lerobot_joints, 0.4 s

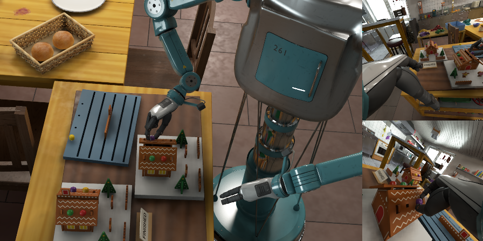R joints 13 60 -74 110 -44 -68 133, 368 -330 126, 50 1 -87, 79 -43 44, 9, tips 13 32 123, 15 67 125, 7 45 64. L joints 62 31 -77 78 94 -41 3, 498 45 242, -30 -40 -87, -79 61 -1, 96, tips 15 12 123, 21 -106 124, 4 -106 125. Torso joints 441. Base. Camera 1497 279 1624, -61 -28 -74, -49 87 8
{"right_j1.pos": 13.0, "right_j2.pos": 60.3, "right_j3.pos": -74.0, "right_j4.pos": 109.8, "right_j5.pos": -43.9, "right_j6.pos": -67.9, "right_j7.pos": 132.8, "right_grip.pos": 10, "right_thumb_x.pos": 13.1, "right_thumb_y.pos": 31.6, "right_thumb_z.pos": 123.5, "right_index_x.pos": 15.1, "right_index_y.pos": 67.1, "right_index_z.pos": 124.7, "right_middle_x.pos": 6.8, "right_middle_y.pos": 44.7, "right_middle_z.pos": 63.7, "left_j1.pos": 61.6, "left_j2.pos": 31.3, "left_j3.pos": -76.6, "left_j4.pos": 77.9, "left_j5.pos": 93.7, "left_j6.pos": -41.3, "left_j7.pos": 2.8, "left_grip.pos": 100, "left_thumb_x.pos": 15.1, "left_thumb_y.pos": 12.0, "left_thumb_z.pos": 123.1, "left_index_x.pos": 21.2, "left_index_y.pos": -105.6, "left_index_z.pos": 124.2, "left_middle_x.pos": 4.1, "left_middle_y.pos": -106.2, "left_middle_z.pos": 125.3, "t1.pos": 441.2, "forward.pos": 0.0, "left.pos": 0.0, "turn_left.pos": 0.0}

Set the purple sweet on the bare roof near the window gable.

{"right_j1.pos": 12.8, "right_j2.pos": 60.8, "right_j3.pos": -73.9, "right_j4.pos": 110.3, "right_j5.pos": -43.9, "right_j6.pos": -68.1, "right_j7.pos": 132.9, "right_grip.pos": 23, "right_thumb_x.pos": 16.3, "right_thumb_y.pos": 19.3, "right_thumb_z.pos": 124.6, "right_index_x.pos": 15.2, "right_index_y.pos": 68.0, "right_index_z.pos": 125.1, "right_middle_x.pos": 5.8, "right_middle_y.pos": 44.6, "right_middle_z.pos": 70.3, "left_j1.pos": 61.6, "left_j2.pos": 31.3, "left_j3.pos": -76.6, "left_j4.pos": 77.8, "left_j5.pos": 93.7, "left_j6.pos": -41.4, "left_j7.pos": 2.7, "left_grip.pos": 100, "left_thumb_x.pos": 15.1, "left_thumb_y.pos": 12.0, "left_thumb_z.pos": 123.1, "left_index_x.pos": 21.2, "left_index_y.pos": -105.6, "left_index_z.pos": 124.2, "left_middle_x.pos": 4.1, "left_middle_y.pos": -106.2, "left_middle_z.pos": 125.3, "t1.pos": 441.0, "forward.pos": -0.1, "left.pos": 0.0, "turn_left.pos": 0.0}
